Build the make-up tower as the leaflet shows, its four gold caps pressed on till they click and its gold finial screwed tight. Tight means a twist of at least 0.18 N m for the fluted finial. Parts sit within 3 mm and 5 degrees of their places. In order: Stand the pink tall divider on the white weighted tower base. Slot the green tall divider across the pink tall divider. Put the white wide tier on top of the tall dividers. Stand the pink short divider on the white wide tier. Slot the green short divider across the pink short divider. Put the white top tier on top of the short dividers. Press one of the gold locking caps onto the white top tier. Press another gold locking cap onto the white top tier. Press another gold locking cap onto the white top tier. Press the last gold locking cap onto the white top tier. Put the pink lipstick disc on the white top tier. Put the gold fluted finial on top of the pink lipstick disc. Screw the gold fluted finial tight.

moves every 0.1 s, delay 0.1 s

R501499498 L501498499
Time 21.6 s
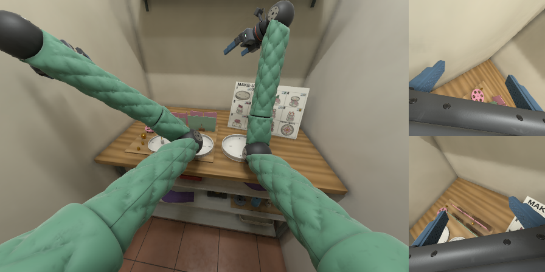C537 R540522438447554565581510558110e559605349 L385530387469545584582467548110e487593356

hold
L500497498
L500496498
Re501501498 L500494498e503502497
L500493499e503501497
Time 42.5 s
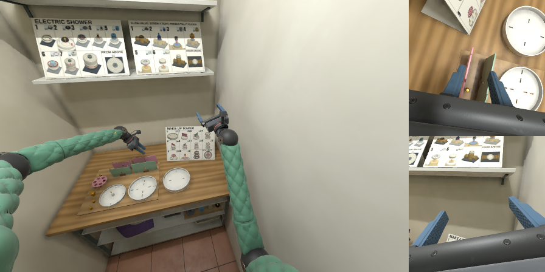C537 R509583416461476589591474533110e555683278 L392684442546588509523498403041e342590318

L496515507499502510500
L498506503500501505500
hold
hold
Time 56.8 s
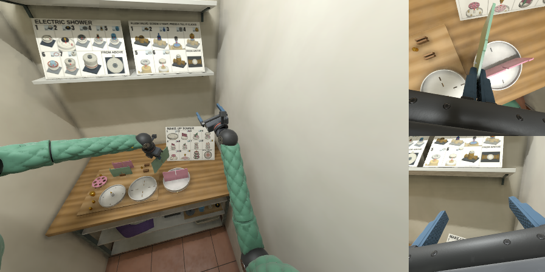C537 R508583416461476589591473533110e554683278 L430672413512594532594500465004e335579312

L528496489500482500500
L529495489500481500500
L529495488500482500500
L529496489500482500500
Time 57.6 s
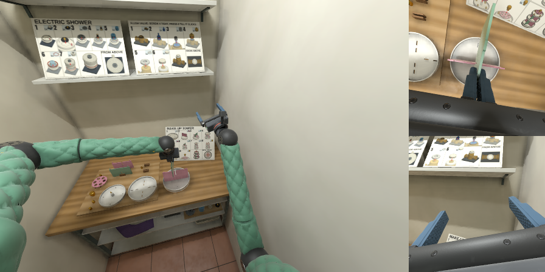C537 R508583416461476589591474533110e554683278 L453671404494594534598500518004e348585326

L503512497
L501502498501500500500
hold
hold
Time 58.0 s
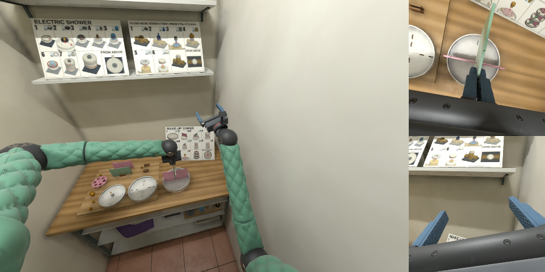C537 R508583416461476589591473533110e554683278 L454675403493594534598500521004e351588328

L501502499
L501506499500499500500
L501509499
L501510499
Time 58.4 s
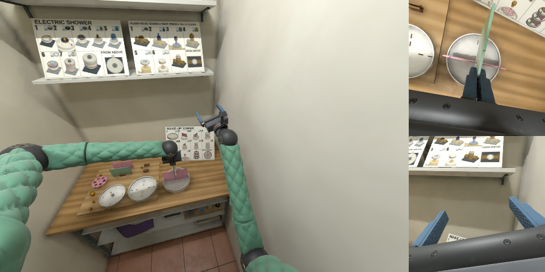C537 R508584416461476589591474533110e554683278 L454678403493594534598500521004e351589328

L501515499
L500522498e508510504
L500527498
L501530499
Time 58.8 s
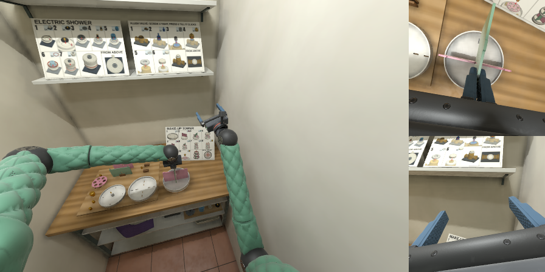C537 R508584416461476589591473533110e554683278 L454686403493594534598500522004e352592328

L501530499
L501529498
L501520498e508510504
L501512498
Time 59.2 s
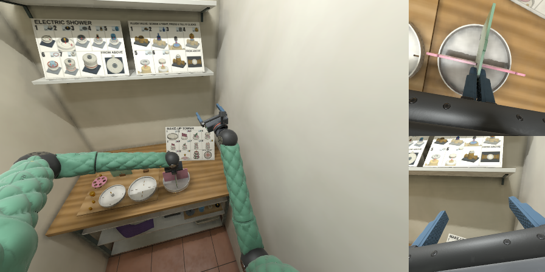C537 R508584416461476589591473533110e554683278 L454701403493594533598500521004e355599329

L501503499
hold
hold
hold
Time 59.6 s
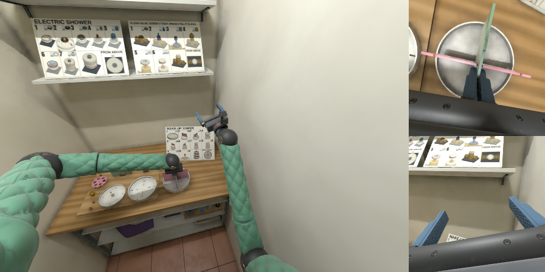C537 R508583416461476589591473533110e554683278 L454702403493594534598500521004e356600329

L501500499
L501501499
L501502499
L501503499
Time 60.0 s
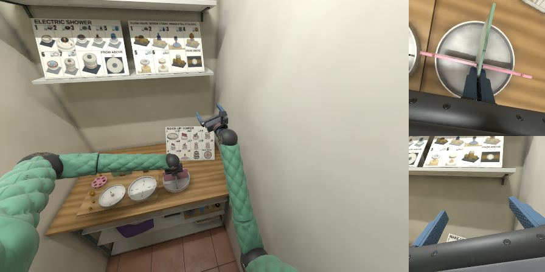C537 R508583416461476589591474533110e554683278 L454703403493594534598500521004e356600329

L501503498
L501501498
L501500499
L501499499
hold
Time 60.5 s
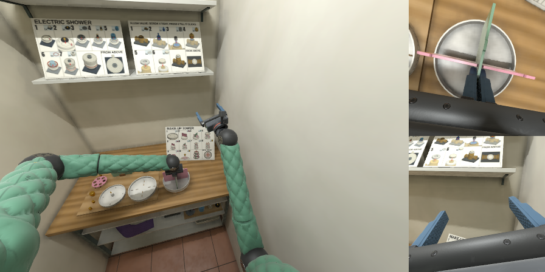C537 R508583416461476589591473533110e554683278 L454704403493594534598500521004e356601329

hold
L501499499500500500520
hold
hold
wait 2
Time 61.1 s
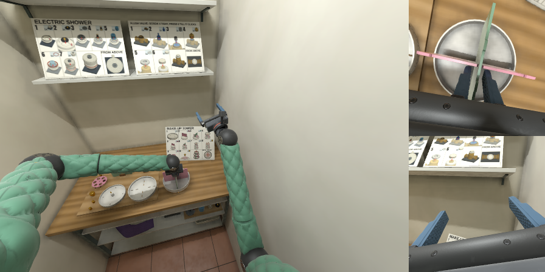C537 R508583416461476589591473533110e554683278 L454704403493594534598500521024e357601329

hold
hold
hold
L501486499
L499473498500501500505
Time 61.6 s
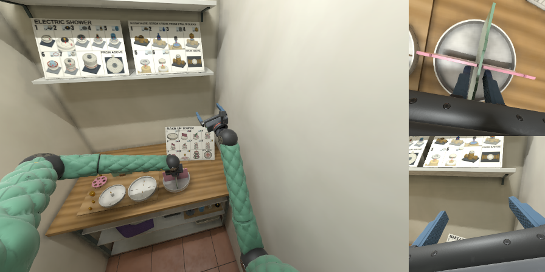C537 R508583416461476589591473533110e554683278 L454704403493594534598500521024e356601329

L492466495500502500500
L482468491499504500510e482480490
L470484486499508500500e476482482
L462502483499510500500e474490475
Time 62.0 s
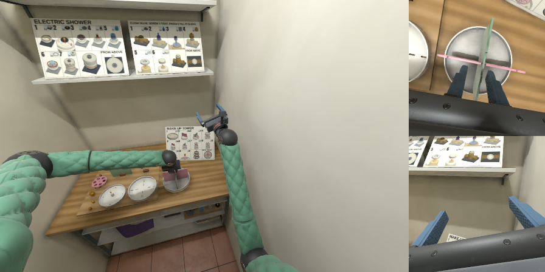C537 R508583416461476589591474533110e553683278 L449692401494594533598500518034e350594325

L458516481498510500500e475495473
L461521483498510500500e480498476
L464526483499510500500e484501478
L465527484499509500500e487501481
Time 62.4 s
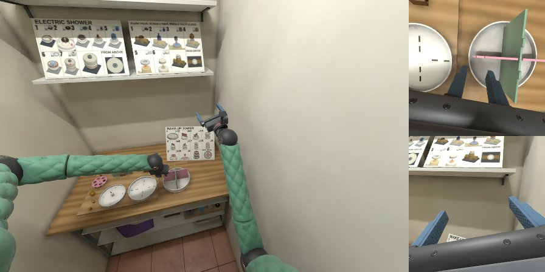C537 R508583416461476589591473533110e554683279 L433697395499595532600500503034e339590314

L471522487499507500500
L479517489499505500500
L488509493500503500500
hold
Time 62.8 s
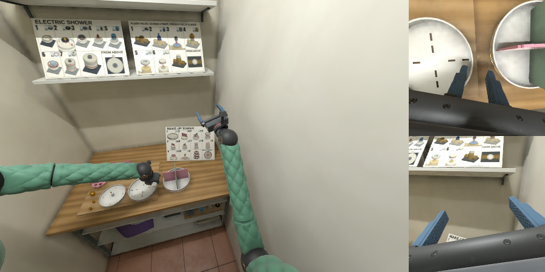C537 R508584416461476589591473533110e555683278 L420708390503595530600500492034e333590306

hold
hold
L502508498500500501493
L502518497500500501487
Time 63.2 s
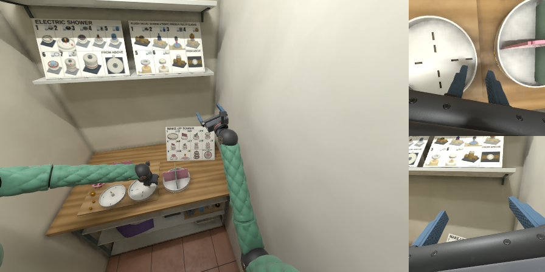C537 R508584417461476589591474533110e554683278 L419709390503595531600500491034e333591306

L502525497
L501526498500500500500e511514510
L500522498e510511510
L501513499
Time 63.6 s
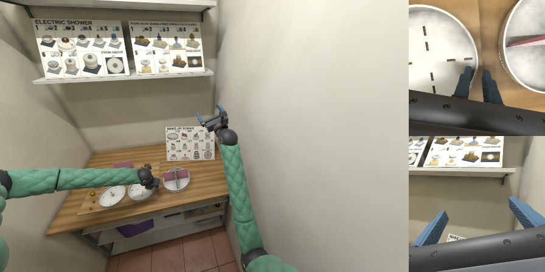C537 R508584417461476589591473533110e554683279 L419720389502595530600500491021e335596307

L501506498
hold
L501498498500500500479
hold
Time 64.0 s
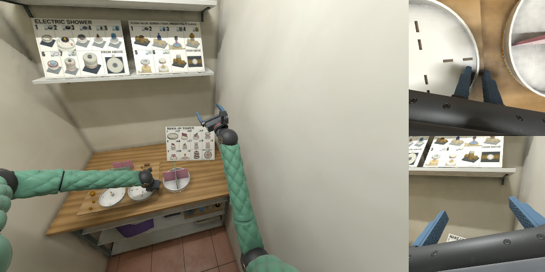C537 R508583416461476589591474533110e554683278 L419723389502595530600500491021e337597308

hold
hold
hold
hold
L501487499
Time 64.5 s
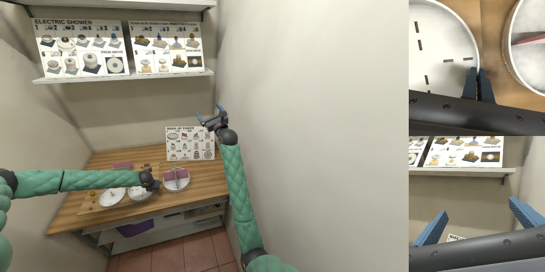C537 R508583417461476589591473533110e554683279 L419723389503595530600500491004e337597308

L501474500
L503461502
L506455504e497484502
L511455509e501483508
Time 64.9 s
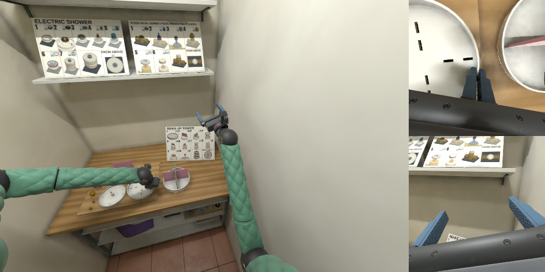C537 R508583416461476589591473533110e554683278 L420714389503595530600500491004e334593306

L516456515e505486513
L519461518e509491517
L522462521
L525471524
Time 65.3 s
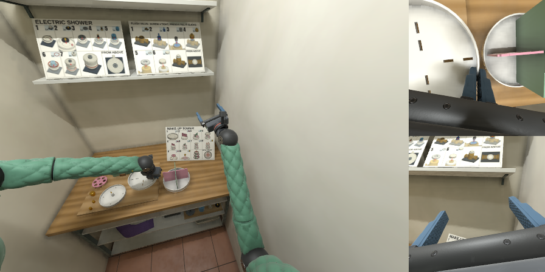C537 R508583417461476589591473533110e554683279 L425696395503595530600500491004e334587310

L528481527
L526488525
L521491520
L512494510
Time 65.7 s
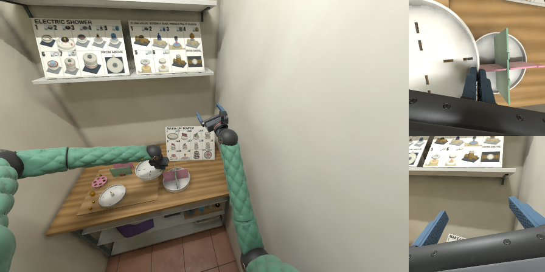C537 R508583416461476589591474533110e554683278 L436688406503595530600500491004e341586319

L504497502
L501498498e505499506
hold
hold
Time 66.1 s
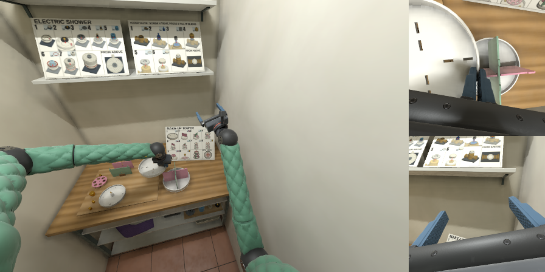C537 R508583416461476589591473533110e554683278 L439687409503595530600500491004e344586322

hold
hold
L501498499
L501498499
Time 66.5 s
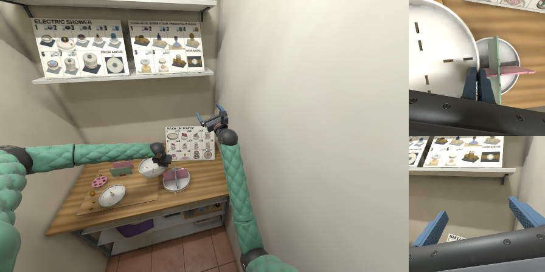C537 R508583416461476589591474533110e554683278 L439687409503595530600500491004e344586322

hold
hold
L513499498
L527500497500501501500
L540500496500501502500
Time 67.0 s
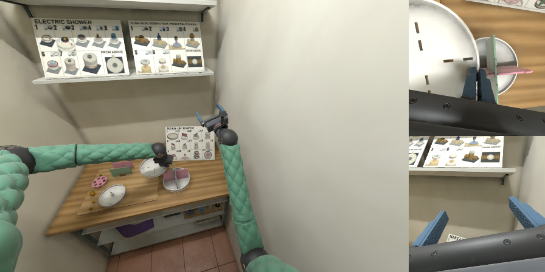C537 R508583416461476589591473533110e554683278 L443688409503595530600500491004e345586323

L547501495e530512526
L550501495e533512527
L549501495e534512526
L546503494500500501500e534513524
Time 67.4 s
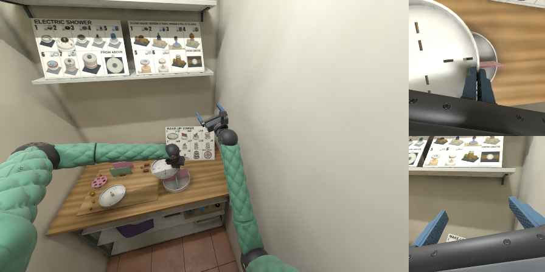C537 R508584416461476589591474533110e554683278 L462689407502595530600501490004e356591332

L541505495e533512522
L524506497
L509507498
L501504498
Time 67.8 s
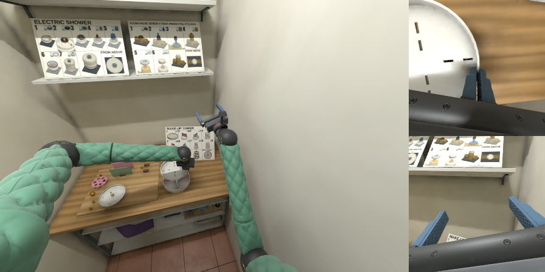C537 R508584416461476589591474533110e553683278 L476692405502596530600501490004e367595339

hold
L500498499
hold
hold
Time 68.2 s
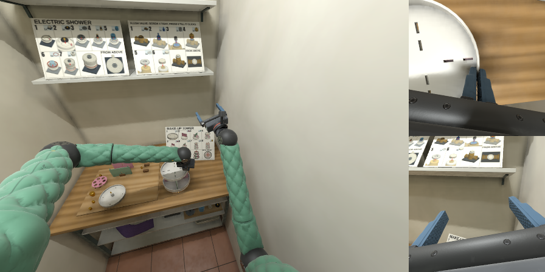C537 R508583416461476589591473533110e553683278 L476693405502595530600501490004e367596339

L501499498501500501500
L501500498
L501501498
L501501499
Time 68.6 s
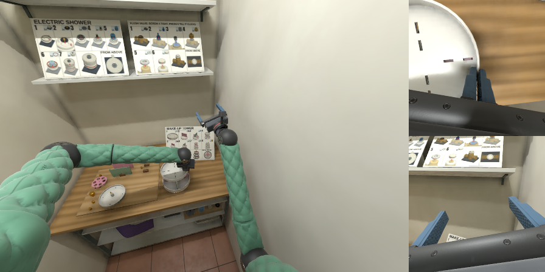C537 R508583416461476589591474533110e553683278 L476694405502595530600501490004e367596339

L500502499
L500501499
L501500498
hold
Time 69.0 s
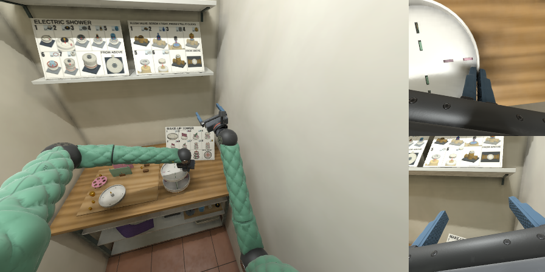C537 R508583416461476589591473533110e553683278 L476695405502595530600501490004e368597339

hold
L501498499500500501500
L500498499500500501516
hold
hold
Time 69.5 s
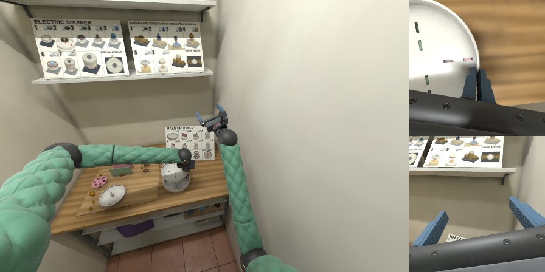C537 R508583416461476589591474533110e553683278 L476695405501595530600502490004e368597339

hold
hold
hold
L501485499
L497474500500502500503
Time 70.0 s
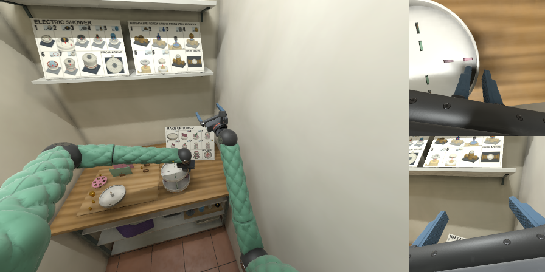C537 R508583416461476589591474533110e553683278 L476695405501595530599502490020e367596339

L480475504500506500500e483483493
L462484508500511500507e474483485
L453491511501514499500e470484480
L451497511501514499504
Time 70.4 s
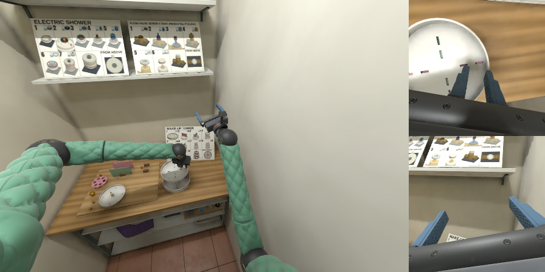C537 R507583416461476589591474533110e553683278 L467687407504595530598502481027e359590335

L449498512501514500500
L451498511500514500503
L452498511500514499500e480489482
L452498511501514499500
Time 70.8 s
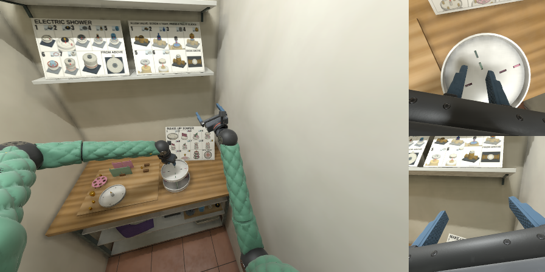C537 R508583416461476589591473533110e554683278 L446686413511595529592501461034e347585325

L451498511501515500500
L450501510501515500500
L451502510501514499500
L451503510500514499505e494500492
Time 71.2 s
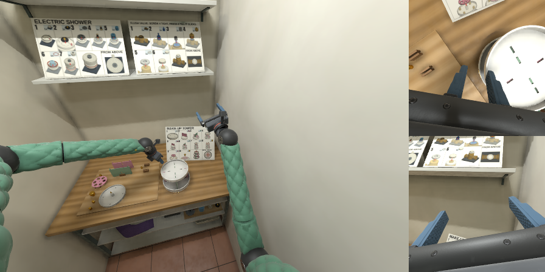C537 R508583416461476589591473533110e554683278 L424686419518594527581501441034e338581317

L450503511500515500500
L452503511501515500500
L451505510501514499496
L452503510500514499500
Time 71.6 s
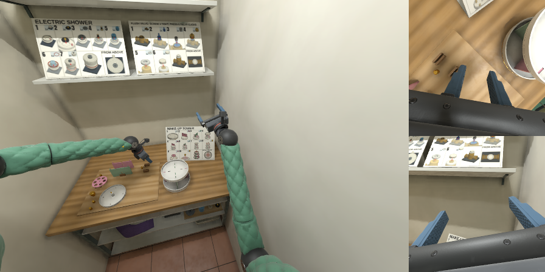C537 R508584416461476589591473533110e555683278 L402689425525594523566501425039e335581311

L450504510500515500500
L452503510501514500500
L451504510501514499500e510513511
L452503509500514499500
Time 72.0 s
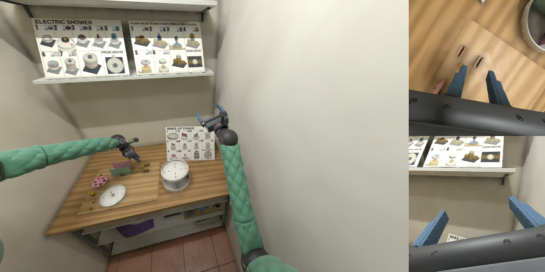C537 R509584416461476589591473533110e555683278 L378692431531594516547500412036e334585310

L451503510500514500500
L453503509501514500500
L461502508501512500500
L469501505500509500500
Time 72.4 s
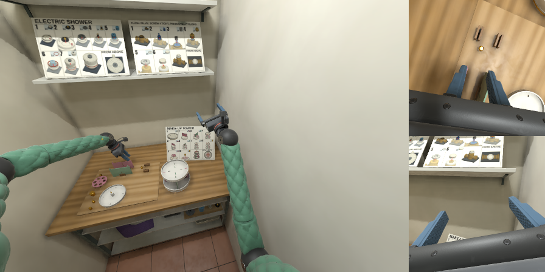C537 R509583416461476589591473533110e555683278 L359694435535593510529500404036e338589313

L484499502500505501500
hold
hold
hold
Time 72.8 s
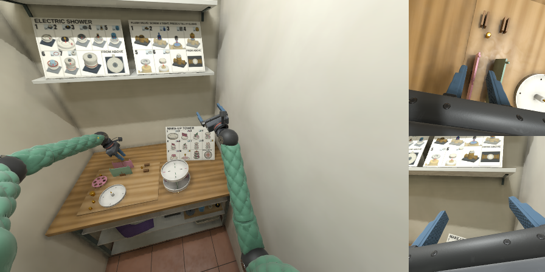C537 R509583416461476589591474533110e555683278 L351695437536593507521500402036e341591315

L501498499
hold
L499502499500500500494
L495509497500501500500
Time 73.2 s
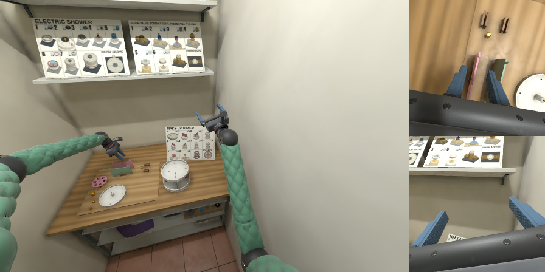C537 R509583416461476589591473533110e555683278 L351695437535593507521500402036e341591316

L492516496500501500487
L491521496
L493522497501501500500
L497520497
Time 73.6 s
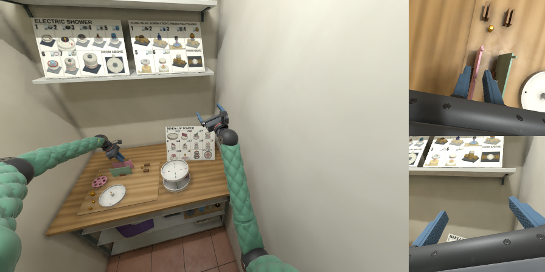C537 R509583416461476589591473533110e555683278 L347703436536593507520499402023e345597318

L501515498
L501511498
L501506498
hold
